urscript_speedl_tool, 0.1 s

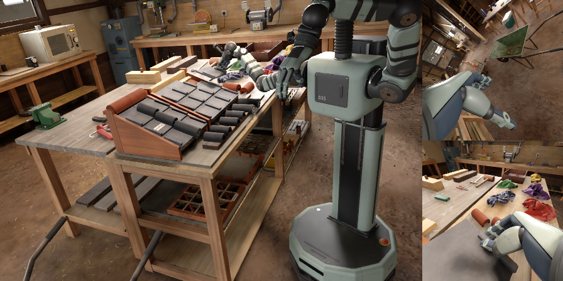R -25 494 1966, -67 72 19, 40 13 91, 6, tips 14 25 104, 18 45 106, 4 44 105, -12 39 102. L 182 308 877, 0 100 0, 77 0 63, 81, tips 13 10 103, 18 -89 104, 3 -89 105, -11 -90 102. Base. Camera 1516, -6 44 89, 99 14 0

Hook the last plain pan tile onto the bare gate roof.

speedl(in_tool([0.167, -0.142, 0.118, -0.04, -0.01, -0.28]), a=5) # right
rq_move(255) # right
set_thumb([0.000, 0.000, 0.000]) # right
set_index([0.000, 0.000, 0.000]) # right
set_middle([0.000, 0.000, 0.000]) # right
set_ring([0.000, 0.000, 0.000]) # right
speedl(in_tool([0.000, 0.000, 0.000, 0.00, 0.00, 0.00]), a=5) # left
rq_move(0) # left
set_thumb([0.000, 0.000, 0.000]) # left
set_index([0.000, 0.000, 0.000]) # left
set_middle([0.000, 0.000, 0.000]) # left
set_ring([0.000, 0.000, 0.000]) # left
set_base([0.000, 0.000, 0.00])
